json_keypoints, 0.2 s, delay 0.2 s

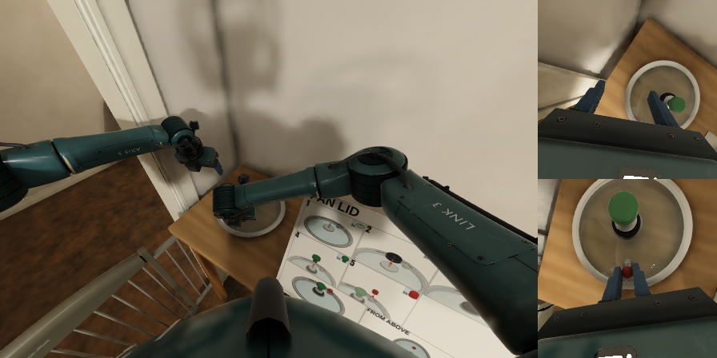R 488 89 929, 46 -3 -89, -6 -100 0, 19. L 612 208 1023, 42 -6 -90, -18 -98 -2, 75. Base. Head 0 42. Camera 113 0 1430, 74 0 -67, 0 -100 0
{"right": {"points": [432.7, 92.1, 1035.2, 488.8, 108.3, 928.6, 486.6, 69.5, 928.6]}, "left": {"points": [561.3, 215.4, 1131.7, 603.7, 161.6, 1022.3, 620.5, 255.0, 1024.0]}, "base": [0.0, 0.0, 0.000], "head": [-0.001, 0.734]}

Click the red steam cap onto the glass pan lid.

{"right": {"points": [443.7, 90.1, 1033.6, 499.4, 96.8, 927.0, 498.2, 76.8, 927.0]}, "base": [-0.1, 0.1, 0.000]}
